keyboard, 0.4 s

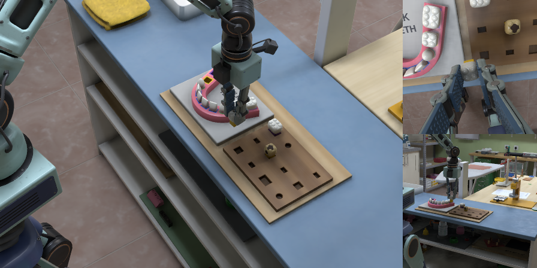R 54 1117 1031, 0 100 1, 64 1 -77, 23. Base. Camera 1239, -1 76 65, 100 2 0

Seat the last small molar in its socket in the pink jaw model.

> a29 r6 w86 q5 x23
